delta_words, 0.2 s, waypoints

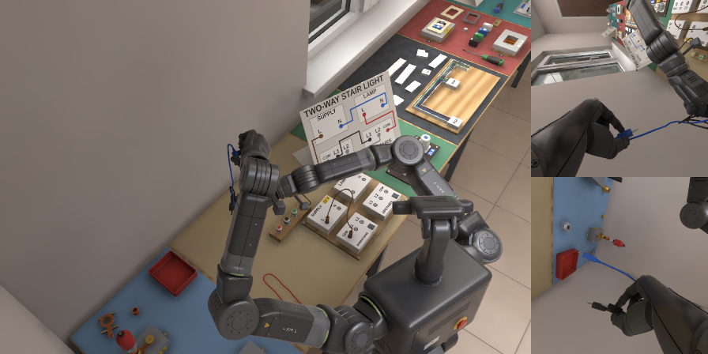R -124 1088 791, -86 32 40, -43 0 -90, 0, tips 15 36 124, 16 58 125, 6 44 70, -9 40 62, -21 39 55. L -94 833 748, -66 57 49, -60 0 -80, 2, tips 17 -35 125, 16 -57 126, 7 -45 63, -10 -43 56, -22 -42 51. Base. Camera 1379, -2 78 63, 100 3 0

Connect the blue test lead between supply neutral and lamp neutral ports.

R left 1 down 13 away 1t502517494i503484494m500500496r500501496l500500498 L up 5 ccw 1 close 1t500492498i502510497m500500500r500501500l501502501 B500500500
